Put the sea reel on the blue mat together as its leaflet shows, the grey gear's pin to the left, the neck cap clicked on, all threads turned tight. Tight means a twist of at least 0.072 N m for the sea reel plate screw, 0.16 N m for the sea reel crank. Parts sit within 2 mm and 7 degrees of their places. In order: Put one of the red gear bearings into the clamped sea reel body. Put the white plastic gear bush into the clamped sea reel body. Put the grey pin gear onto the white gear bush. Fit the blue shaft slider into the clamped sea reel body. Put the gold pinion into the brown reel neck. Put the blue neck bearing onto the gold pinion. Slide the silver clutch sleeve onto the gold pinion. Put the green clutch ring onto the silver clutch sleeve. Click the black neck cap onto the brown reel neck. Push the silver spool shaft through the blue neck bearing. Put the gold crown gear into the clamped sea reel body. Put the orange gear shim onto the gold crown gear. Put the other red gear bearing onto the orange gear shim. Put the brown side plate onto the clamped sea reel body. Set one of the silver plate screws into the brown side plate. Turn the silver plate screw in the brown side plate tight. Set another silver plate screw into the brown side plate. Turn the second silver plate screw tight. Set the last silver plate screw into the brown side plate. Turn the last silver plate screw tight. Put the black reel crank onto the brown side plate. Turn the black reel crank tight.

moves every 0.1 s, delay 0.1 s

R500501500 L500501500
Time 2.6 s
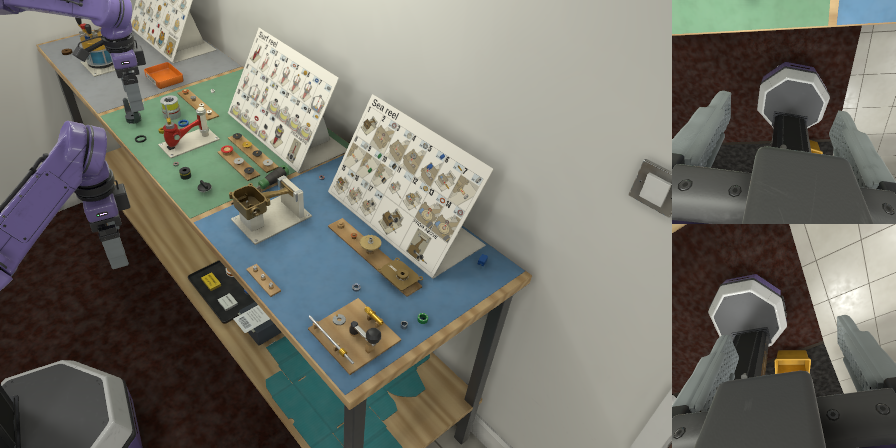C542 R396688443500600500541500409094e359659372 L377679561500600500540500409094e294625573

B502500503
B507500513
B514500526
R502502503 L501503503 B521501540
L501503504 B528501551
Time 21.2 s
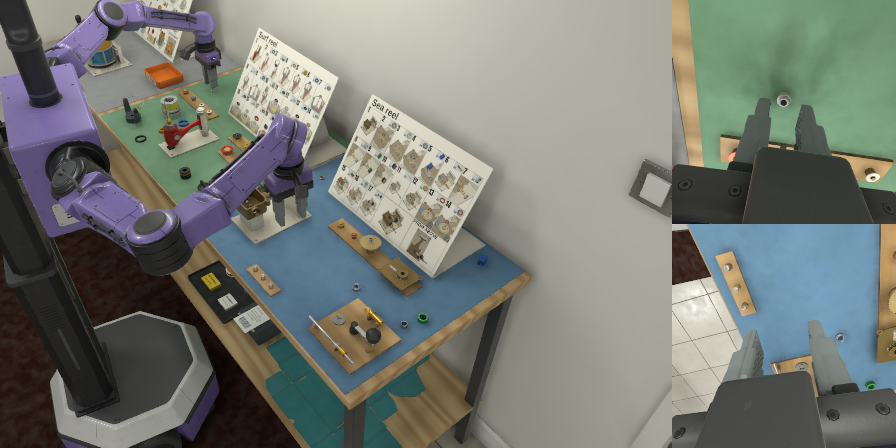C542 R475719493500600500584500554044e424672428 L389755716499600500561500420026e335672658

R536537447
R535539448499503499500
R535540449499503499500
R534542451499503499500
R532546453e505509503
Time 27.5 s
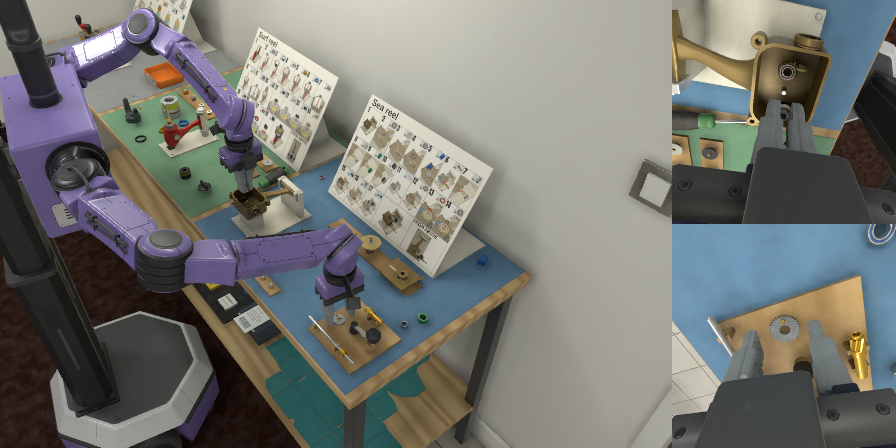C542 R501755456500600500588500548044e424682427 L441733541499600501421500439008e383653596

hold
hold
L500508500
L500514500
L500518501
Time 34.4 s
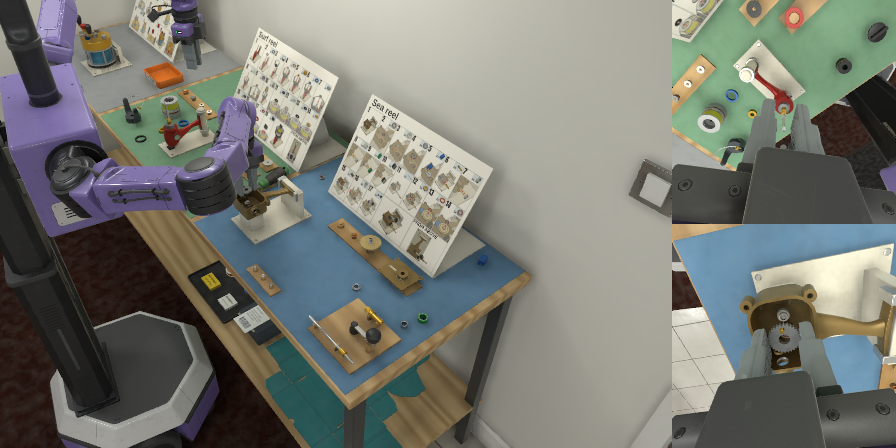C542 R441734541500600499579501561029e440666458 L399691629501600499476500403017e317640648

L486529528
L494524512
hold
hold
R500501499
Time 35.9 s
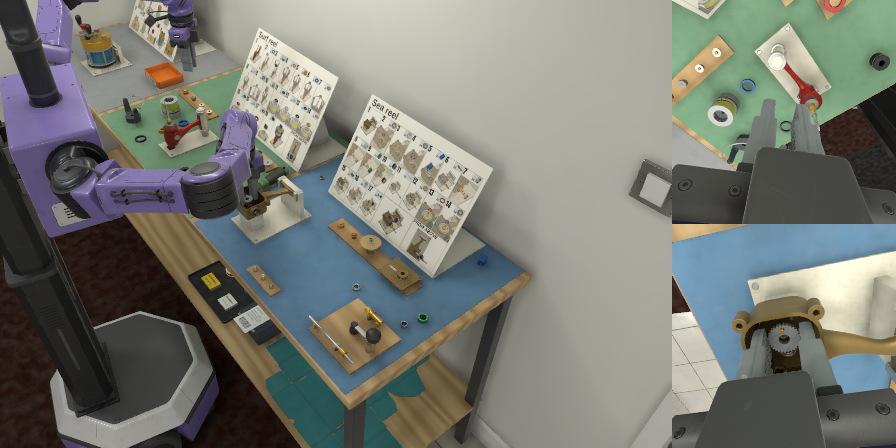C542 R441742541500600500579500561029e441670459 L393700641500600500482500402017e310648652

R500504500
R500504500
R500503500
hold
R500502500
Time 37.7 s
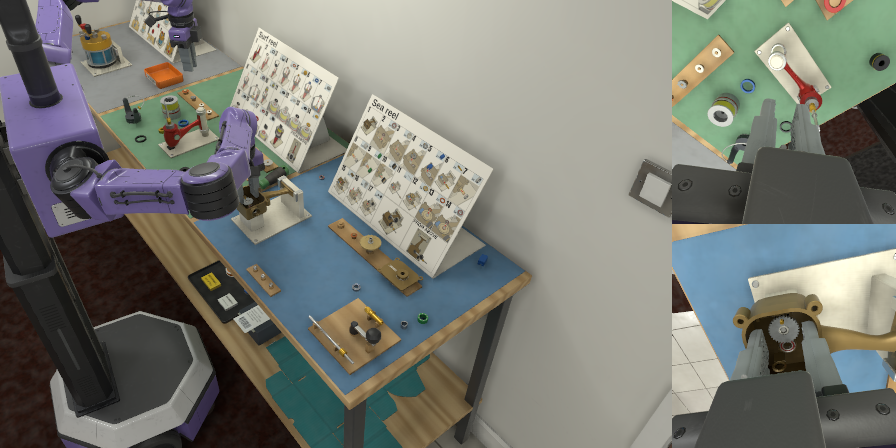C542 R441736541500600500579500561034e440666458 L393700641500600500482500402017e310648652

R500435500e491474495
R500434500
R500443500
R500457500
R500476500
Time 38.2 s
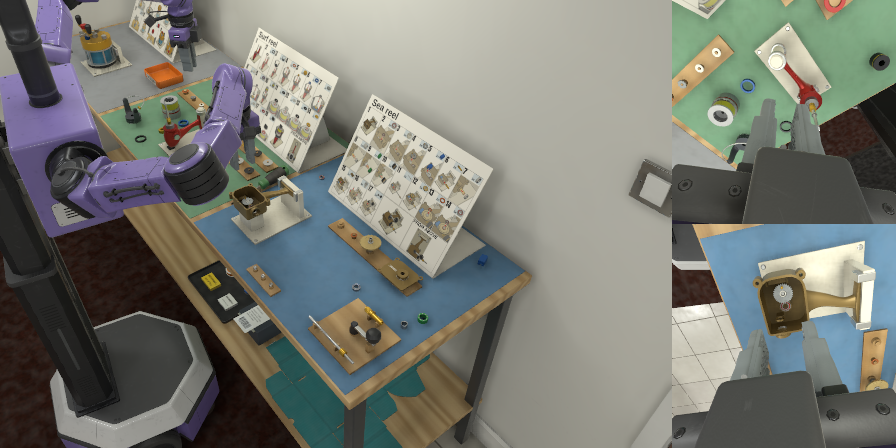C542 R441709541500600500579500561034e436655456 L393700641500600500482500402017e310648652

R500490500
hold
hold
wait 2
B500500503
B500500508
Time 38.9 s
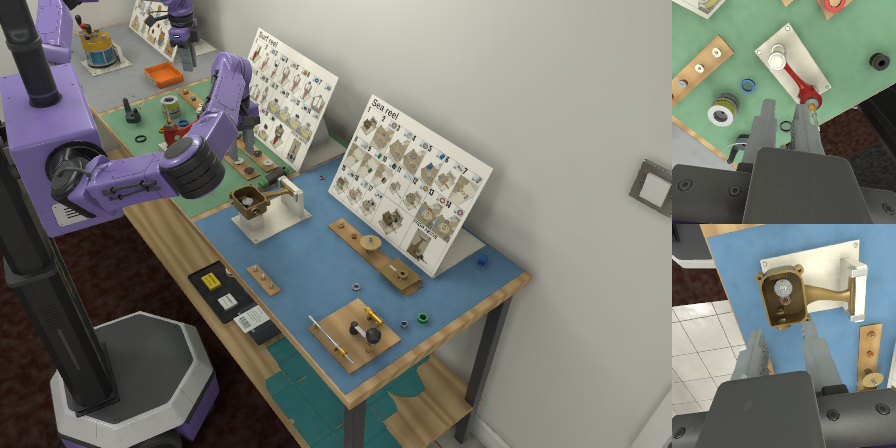C542 R441706541500600500580500561034e435654457 L393700641500600500482500402017e310648652

B500500516
B500500523
R499501501 L499501501 B500500529
B500500535
B500500541
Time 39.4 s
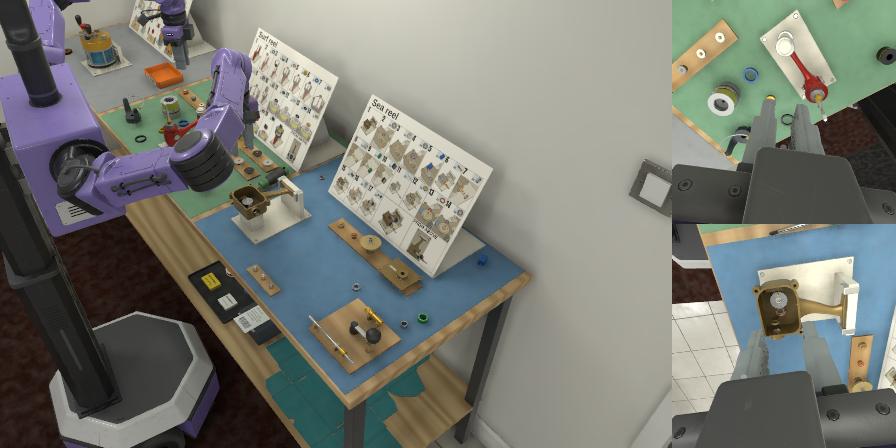C542 R440706547500600500576500565034e439654463 L386700645500600500488500401017e302648651

L499501500 B500500547
R500501501 B500500553
B500500558
R499501501 L499501501500499500500 B500500563
B500500567
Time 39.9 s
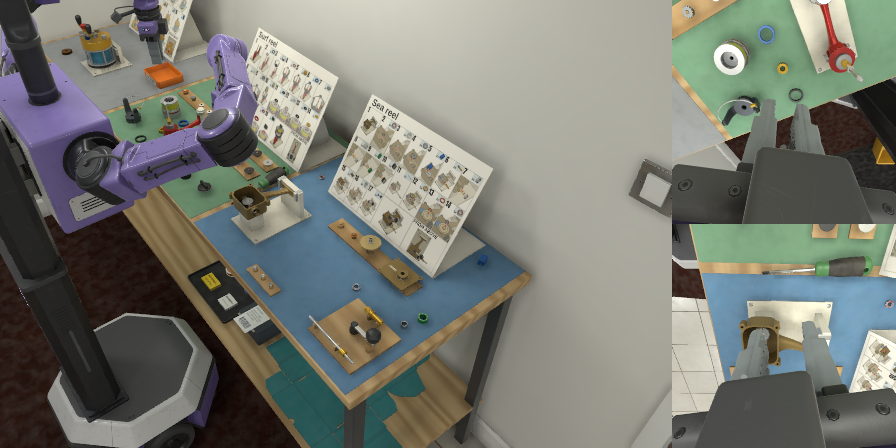C542 R435706566500600500563500577034e448654483 L365700653500600500505500400017e281648645

B500500572
B499500576
B499500580
L499501499 B500500582
B500500585
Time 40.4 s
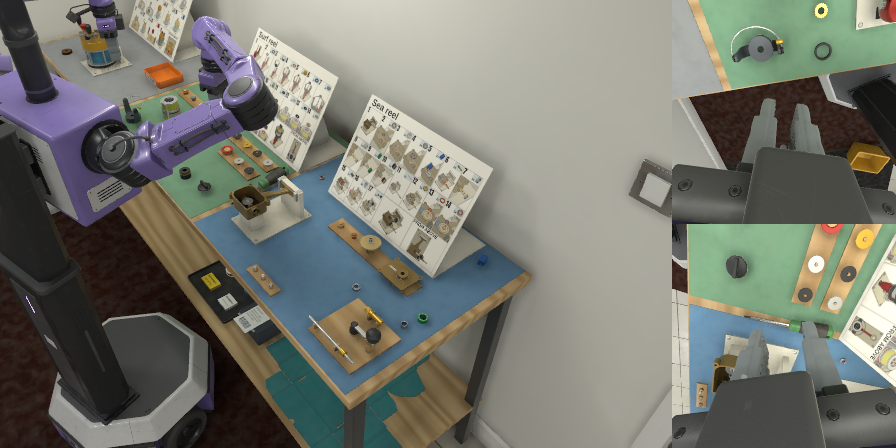C542 R421706592500600500542500591034e455654515 L331700658500600500531500405017e252648628

R500501501500499500500 B500500587
B500500589
B500500590
B499500591
B499500591
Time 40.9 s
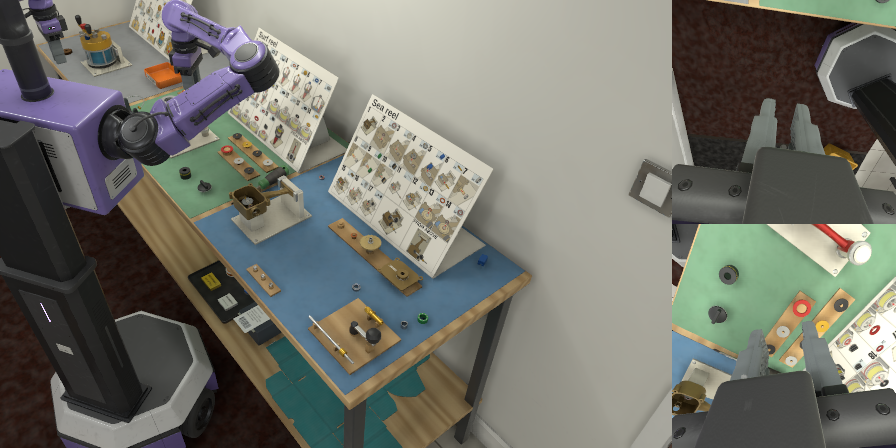C542 R396706618500600500511500599034e452654555 L290700652500600500559500419017e224649600

B500500591
R500501499 B500500590
B500500589
B500500587
B500500585
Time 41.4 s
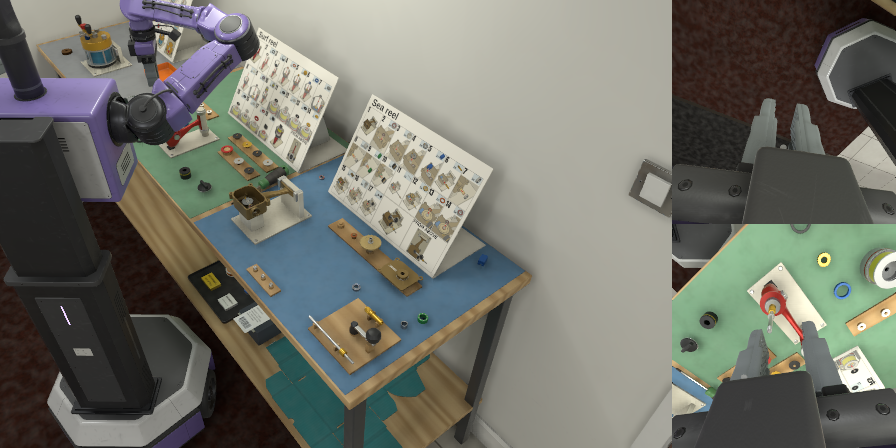C542 R364706634500600500479500598034e437654592 L252700633500600500581500442017e206649563

B500500582
B500500578
B500500574
B499500571
R501501500 B500500567
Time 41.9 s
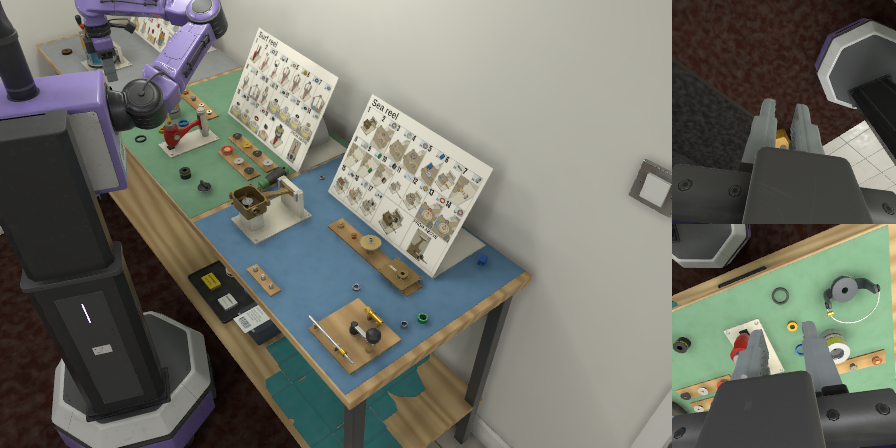C542 R329706639500600500450500586034e409654624 L223700604500600500595500470017e201649520

B500500562
B500500556
B499500551
L501501501 B500500545
B500500540
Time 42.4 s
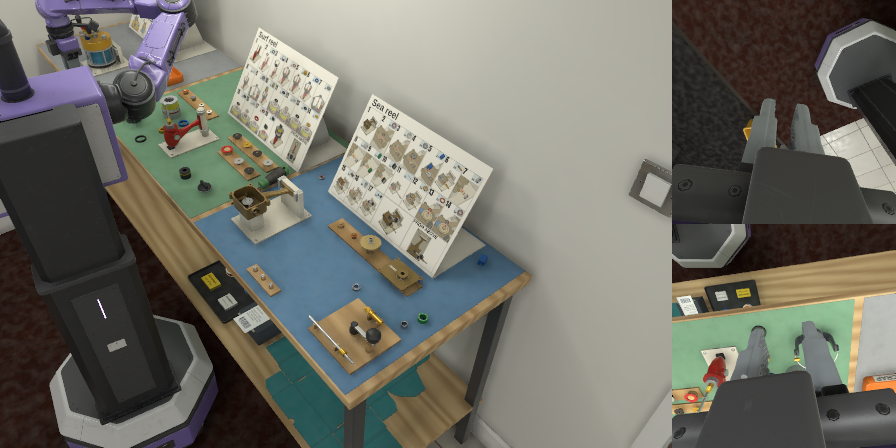C542 R306706637500600500433500574034e388654638 L209700581500600500600500490017e205648495

R501501500 B500500533
R501501501500501500500 B500500527
R501501500 B500500520
R501501500 L501501501 B500500514
R501502500 L501501501500501500500 B500500507
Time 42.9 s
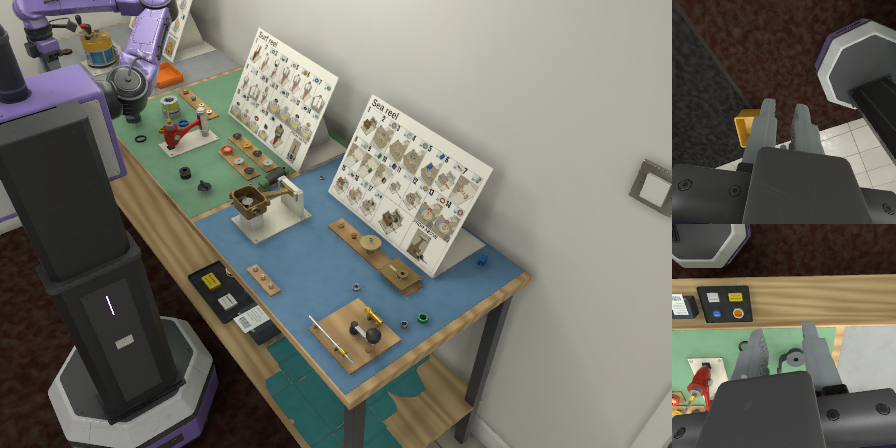C542 R295706634500600500427500568034e379654642 L204700569500600500600500500017e208648485

B496500502
B486500500
B473500500
B460500500
B449500500
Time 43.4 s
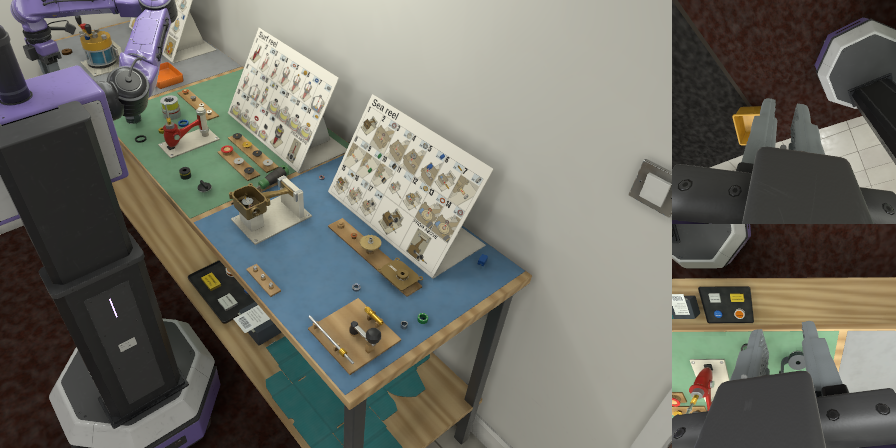C542 R297707631501600499426501567034e381654639 L206700565500600500600500500017e211648480

B440500500
B435500500
B434500500
B435500500
B440500500
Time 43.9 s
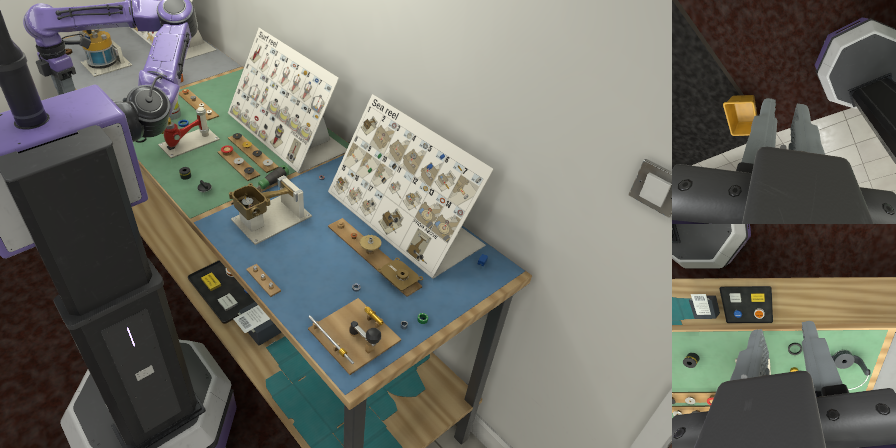C542 R318706603500600500426500567034e403654610 L227700537500600500600500500017e233648451

B447500500
B457500499
B470500499
B484500500
B495500498
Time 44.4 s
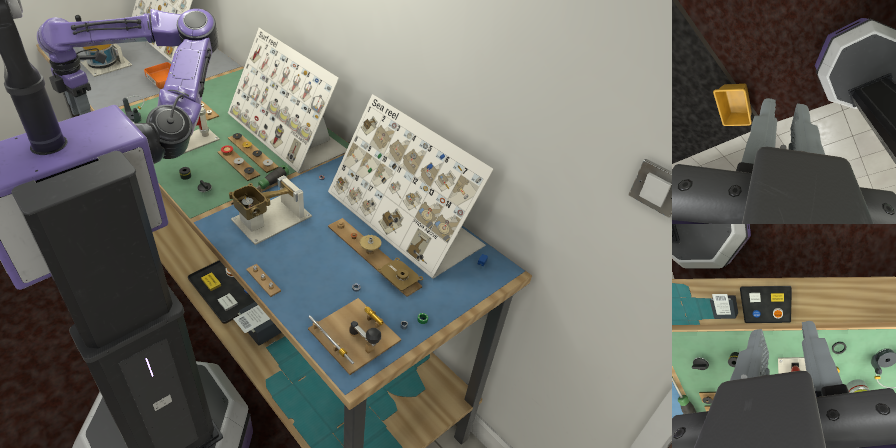C542 R332706585500600500426500567034e415654594 L241699519499600501600501500017e245648435

B500500492
R499502502 B501500482
B501500473
R503500499 L502500500 B500500464
L502500501 B500500457
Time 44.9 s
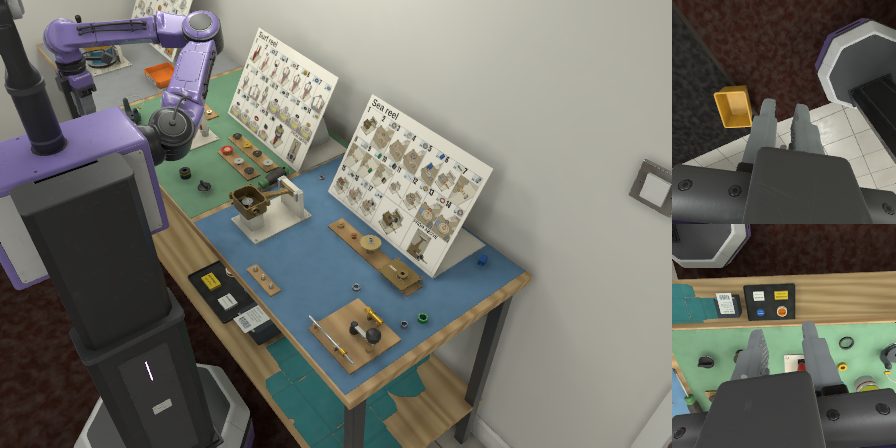C542 R337706587500600500430500571034e423654591 L243700526500600500600500495017e243648444

B500500450
B500500443
R501501501 B500500436
L501501500 B500500430
B500500426
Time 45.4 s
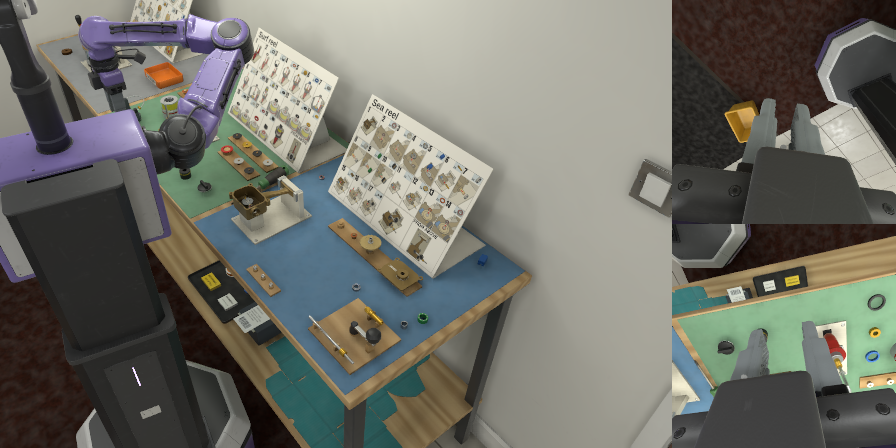C542 R359706590500600500445500584034e445654576 L255700549500600500597500475017e238648470

L501501501 B500500421
B500500418
B500500415
B500500413
B500500411
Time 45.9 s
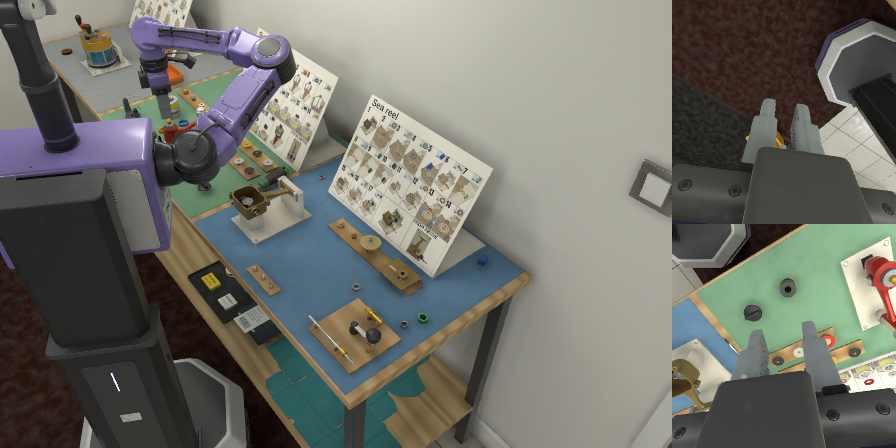C542 R392706588500600500471500596034e471654549 L280700578500600500586500449017e242648508

B500500411
B500500412
R500501499 B500500414
B500500417
B500500420
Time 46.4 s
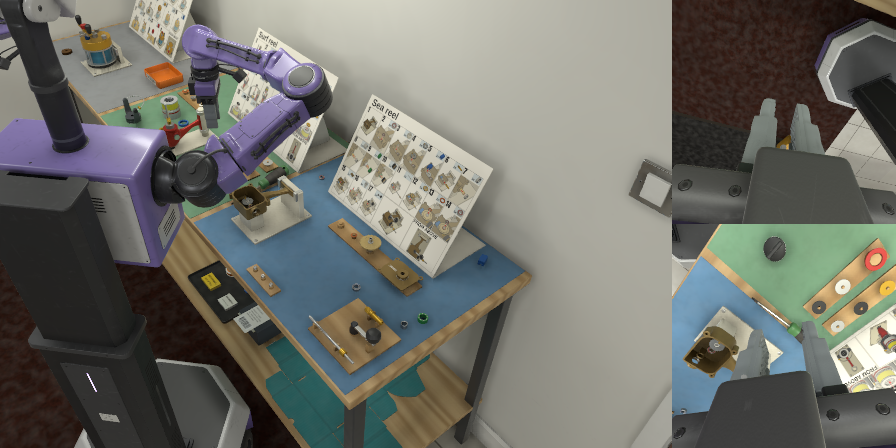C542 R422706576500600500499500600034e485654521 L312700598500600500568500427017e254648537

B500500424
B500500429
B500500436
B500500442
R499501500 B500500449
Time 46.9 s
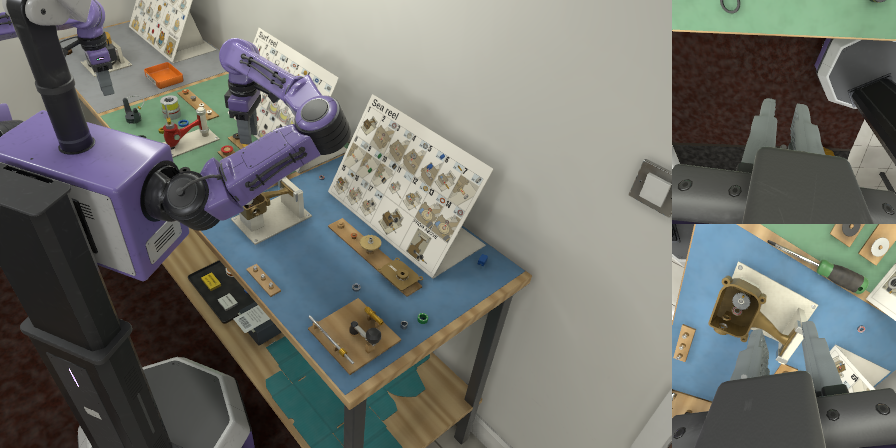C542 R447706556500600500527500596034e493654483 L348700608500600500545500411017e277648568

L499501500 B500500456
R499501501 B500500464
B500500472
L498501500 B500500480
B500500489
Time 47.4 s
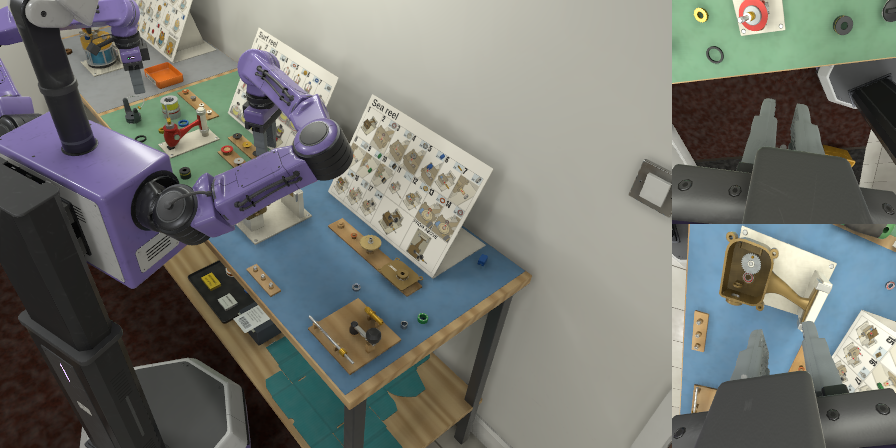C542 R457706545500600500539500592034e493654469 L365700609500600500533500406017e287648577

R499501501
hold
hold
hold
hold
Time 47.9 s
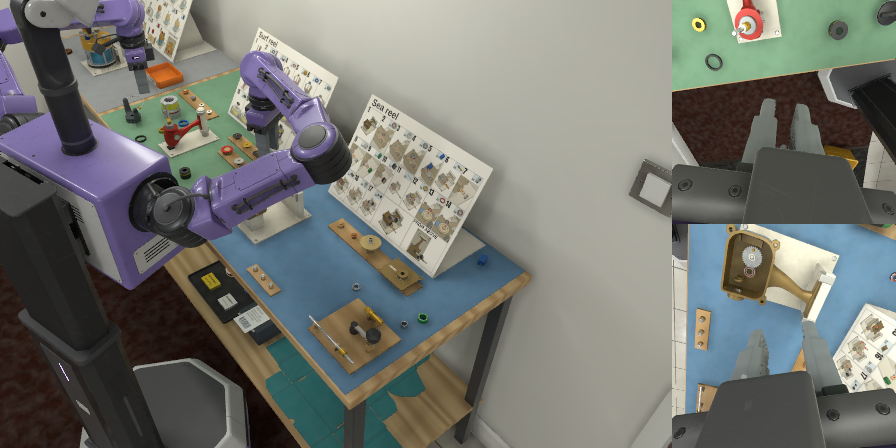C542 R458706544500600500541500591034e492654467 L367700609500600500531500405017e289648579

R510501494
R522501488500502501500
R539501479501507503500
R551501472503512505500
R559502467504517507500e508527444
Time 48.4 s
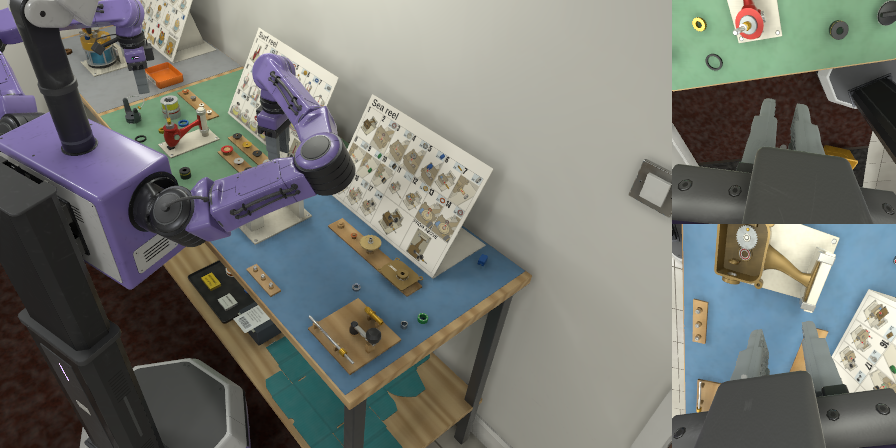C542 R469706538497600501547500588034e495657456 L367700609500600500531500405017e289648579

R561503466505520508500e504530444
R561504466506522508500e500533447
R561505466507523508500
R562506466507524507500
R562508466508524507500
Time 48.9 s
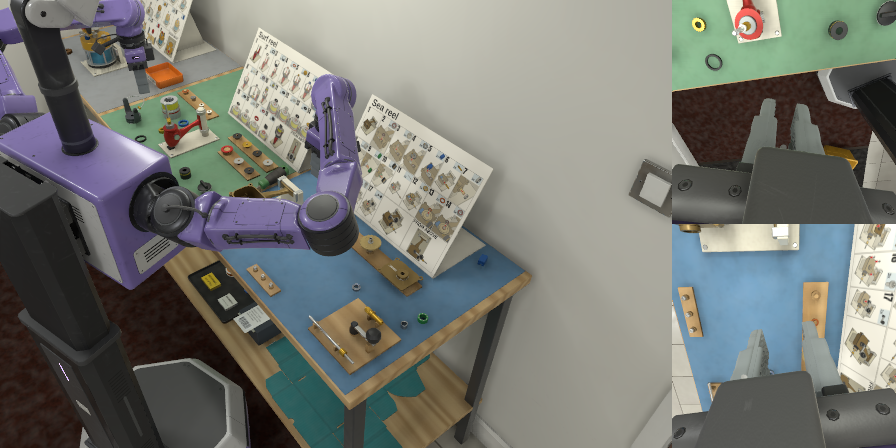C542 R494707524487598513571500570034e495669437 L367700609500600500531500405017e289648579

R562509466508524506500
R562511466509524506500
R561512466509524505500
R561513467510524504500
R561514467510524503500
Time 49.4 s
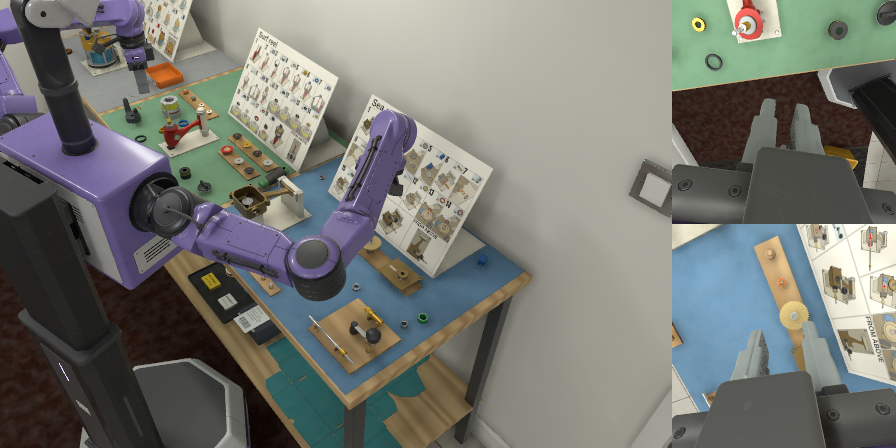C542 R521711509485594532592501540034e490681421 L367700609500600500531500405017e289648579

R561515467511524502500
R561517467511524501500
R561519467511524500500
R560522469511524500500
R560526472511524499500
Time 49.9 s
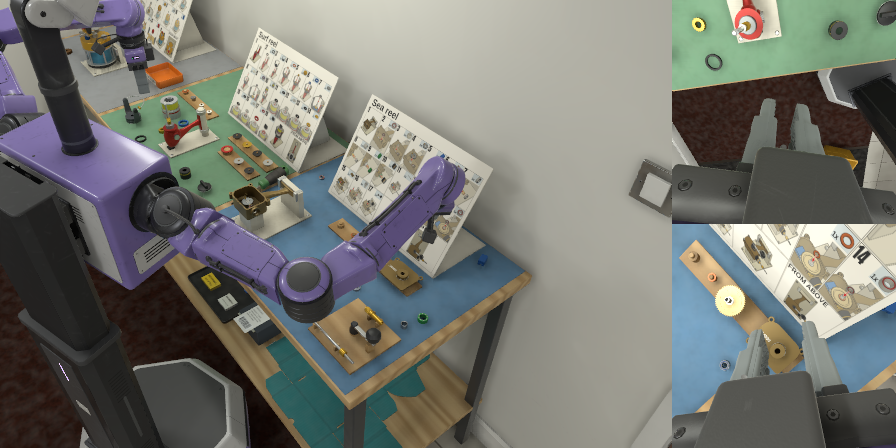C542 R548718494497586550600501504034e486687414 L367700609500600500531500405017e289648579

R559532479511524498500
R558536486511524497500
R555542498511524496500
R552545508510524496500
R545549520508520496500
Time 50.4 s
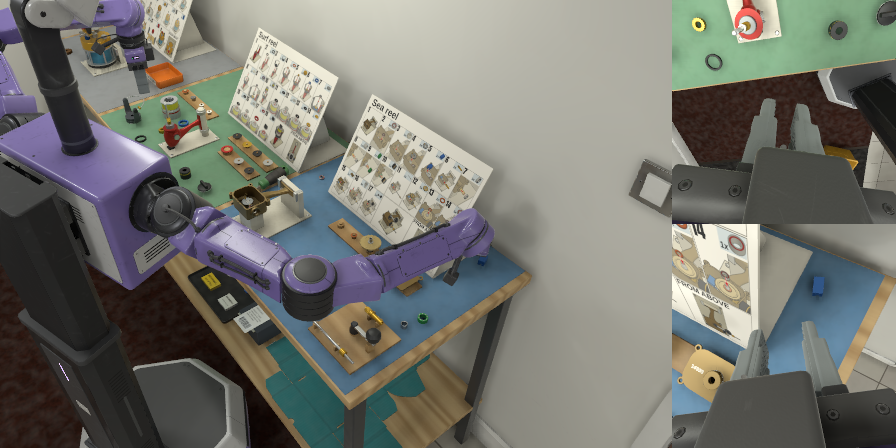C542 R576735488522575562594501465034e488686418 L367700609500600500531500405017e289648579

R539548526506516496500
R530542527503510496500
R521533524
R511520516
hold
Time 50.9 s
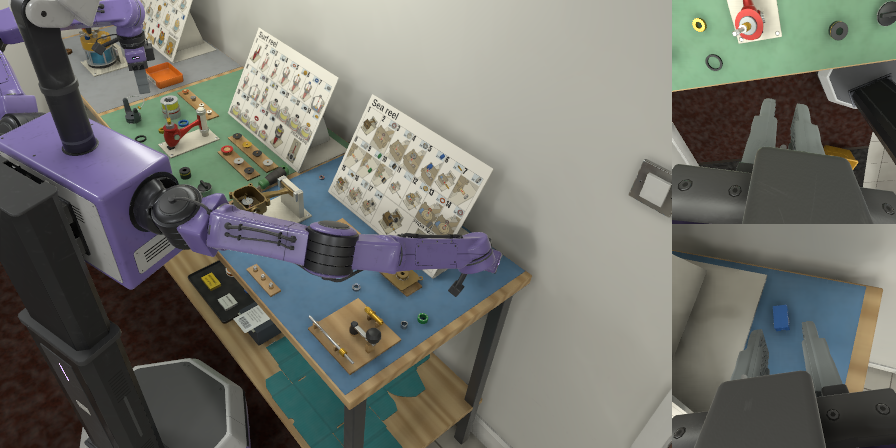C542 R588751497533571562588500452034e496682434 L367700609500600500531500405017e289648579

hold
hold
hold
R502504505500501500500
R504507509500502500500
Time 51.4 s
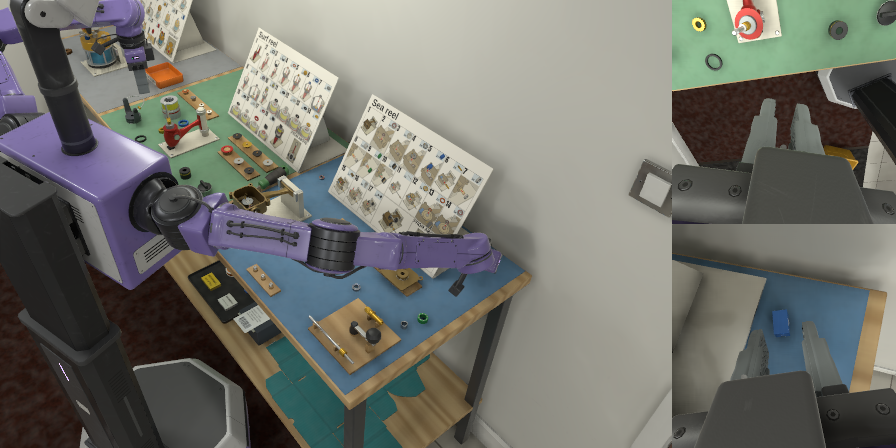C542 R589753498534571562587500452034e497683437 L367700609500600500531500405017e289648579

R505510511500502500500
R506510511
R505510509
R505509508
R504508505
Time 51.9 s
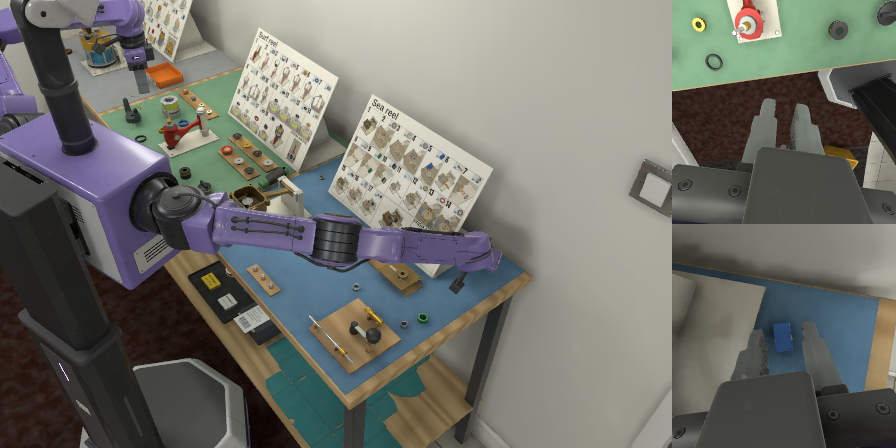C542 R590756503535571561587500450034e498685443 L367700609500600500531500405017e289648579

R503506504
hold
hold
hold
R500501500500500500466
hold
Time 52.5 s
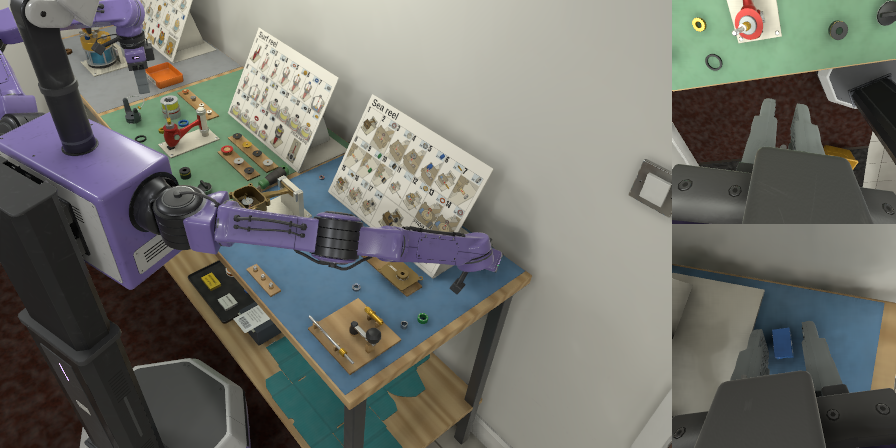C542 R591758504535571561587500450034e499687446 L367700609500600500531500405017e289648579

hold
hold
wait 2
R497493493
R492483485
R485468473
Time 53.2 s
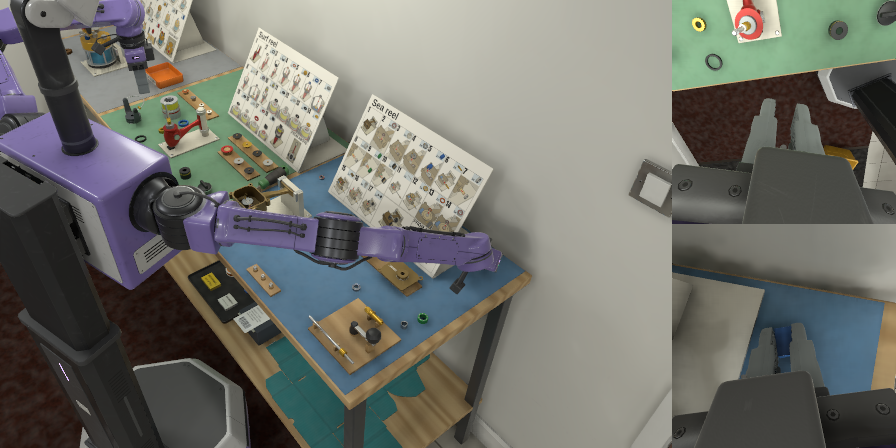C542 R591757504535571561587500450015e498686445 L367700609500600500531500405017e289648579

R477459465
R467456465501497501500
R459458471501495501500e463535432
R451464484500493501500e463541448
R445470493499492500500
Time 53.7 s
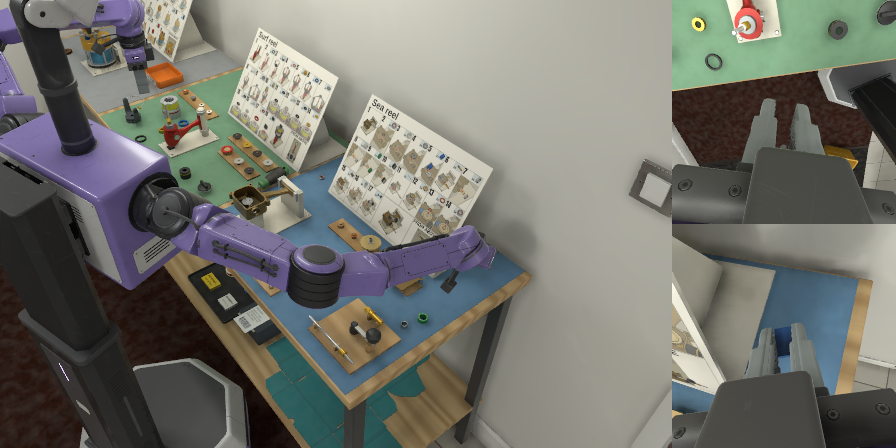C542 R578738490533570563588501453015e485691413 L367700609500600500531500405017e289648579

R439479508499491500500
R435489518500491500500
R434497524500491500500
R434503526500491501500
R434506527500490501500 L501501500
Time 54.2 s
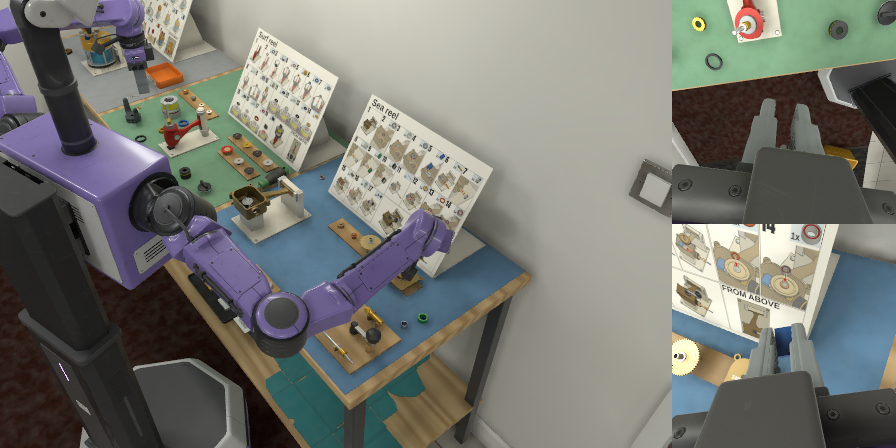C542 R550731495526570566593499464015e472699402 L367700609500600500531500405017e289648579

R434509527500490501500e484506489
R434512528500490500500e486508492 L500501500
R435514528500490500500
R435516527500490501500
R436519526500490501500
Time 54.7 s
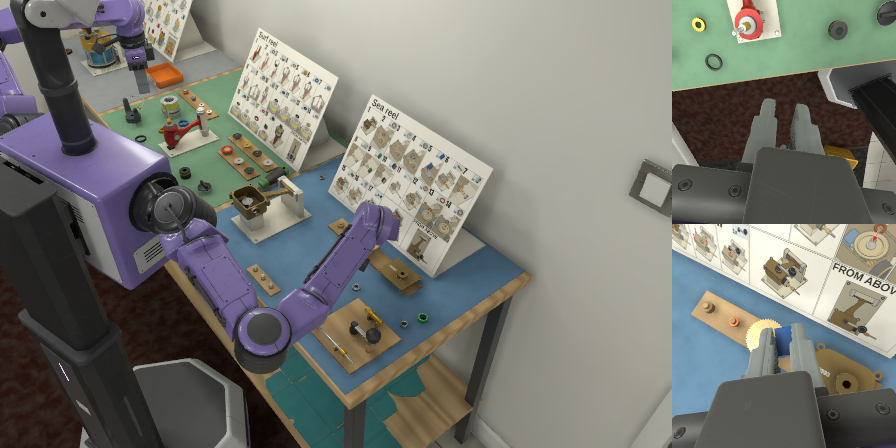C542 R524735506517570569597499477015e467702399 L367700609500600500531500405017e289648579

R436521526500490501500
R438524526500491500500e503499501
R441529524500492500500
R447534521500493500500
R462537515500495501500
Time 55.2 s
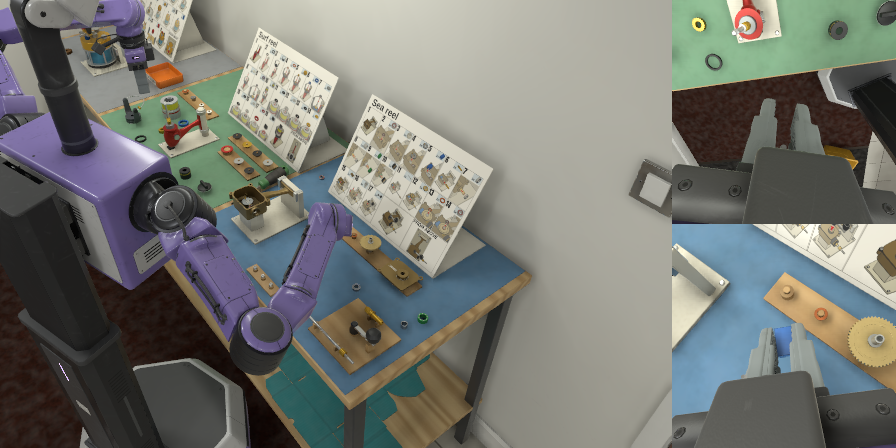C542 R496744518507571570600499490015e467701399 L367700609500600500531500405017e289648579

R478535509500497501500
R492526503
R498515501
R500508500
hold
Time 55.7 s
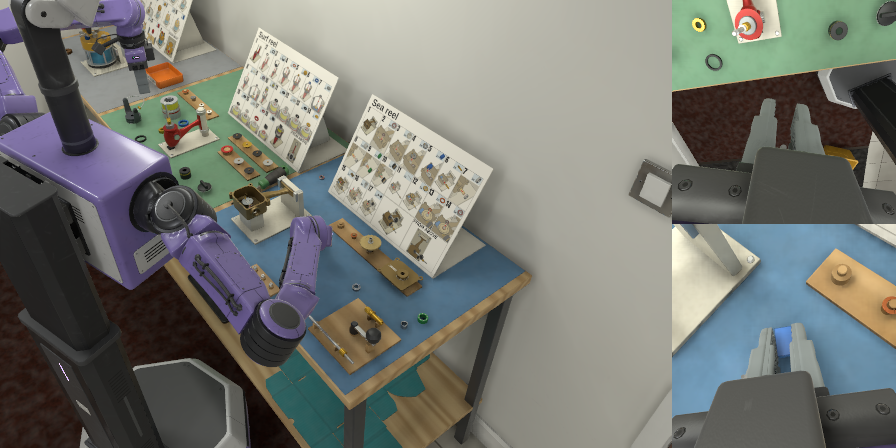C542 R485757522503571571600500495015e472700402 L367700609500600500531500405017e289648579

R500503500
R500502500500500500514
hold
hold
hold
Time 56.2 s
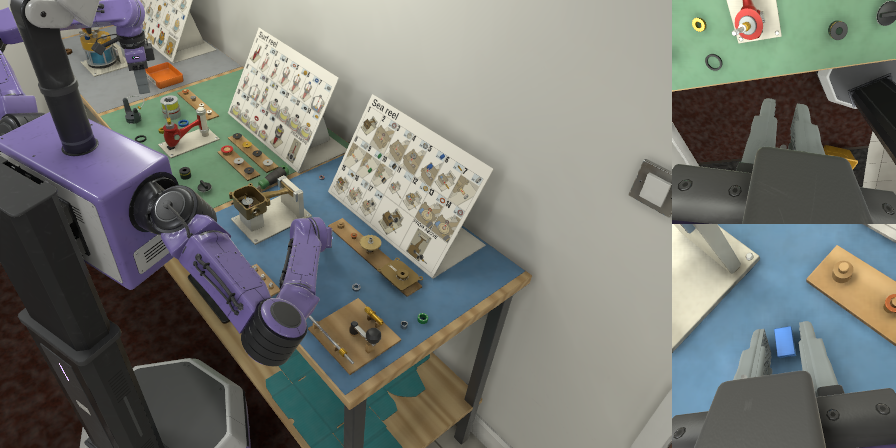C542 R485758522503571571600500495029e472700402 L367700609500600500531500405017e289648579

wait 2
R500491500
R500482500499502500504e495503497
R499479501494512501500e501505503
R498483501488524503504e517498516
R499490502483535505500e538484533
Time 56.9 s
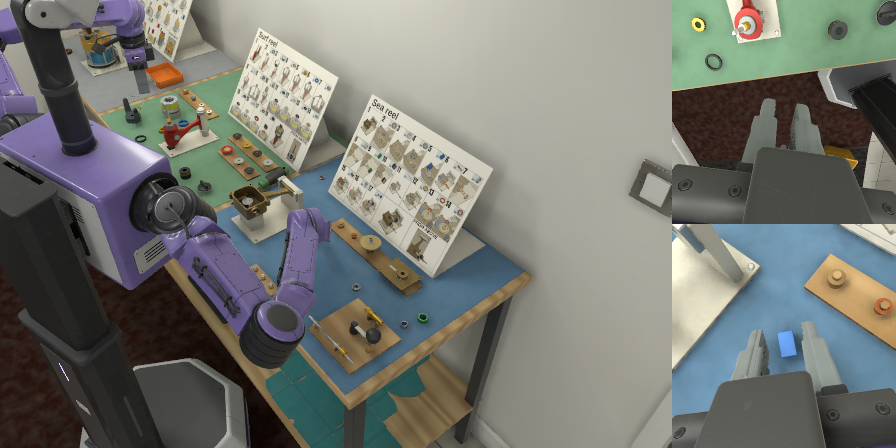C542 R485752522508574567599501487038e471701402 L367700609500600500531500405017e289648579

R498495501481540507500
R498499499480544509504 L500502501
R497503498480546513500
R497505498482548516500
R496507499485548519500
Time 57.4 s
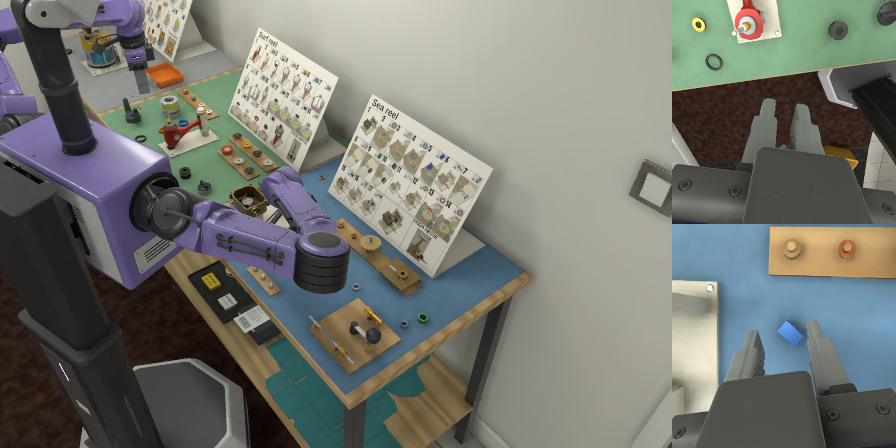C542 R484750521528591530572501430041e492681425 L367700609500600500531500405017e289648579

R496507499488548521500e506467547
R497508499491547523500e502483530
R498509500494542521503e502495514
R500510500497532517500e501500505
R500510500499520511500
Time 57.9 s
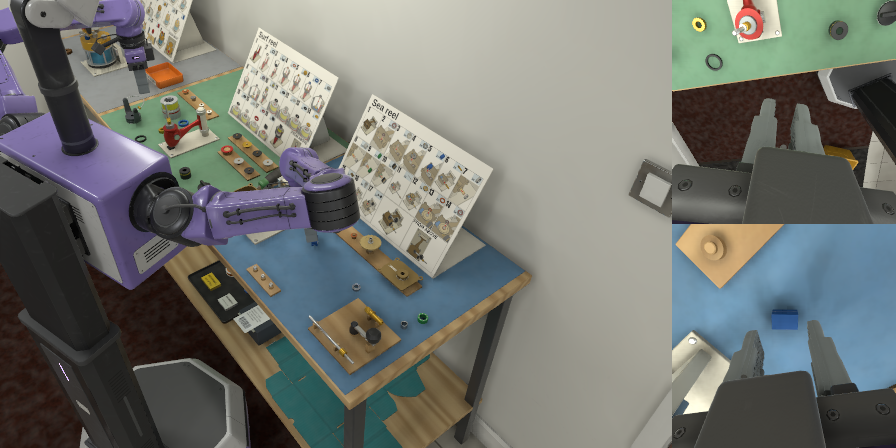C542 R483754521505600500504500400044e497665446 L367700609500600500531500405017e289648579

hold
hold
hold
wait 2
R500505500
R500508500501501500500
